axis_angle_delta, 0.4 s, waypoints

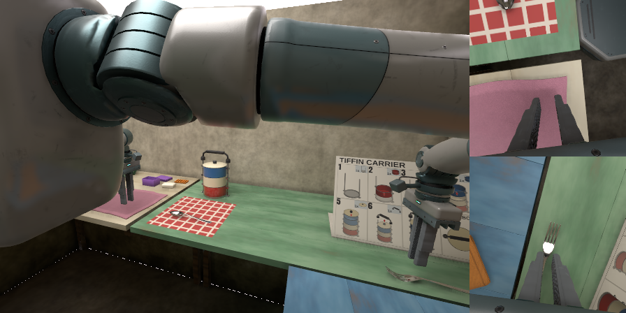R 445 -718 69, 0 0 -100, 100 10 0, 15. L 506 264 63, 0 0 -100, -100 2 0, 25. Base. Camera -157 -401 437, 93 28 -22, 29 -96 2

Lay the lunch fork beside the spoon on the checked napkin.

right position: -0.5 -2.8 -0.7; rotation: -0.03 -0.03 -1.00 7.1
left position: 0.0 0.0 0.0; rotation: -0.31 0.22 0.93 0.2
base: 0.0 0.0 0.0
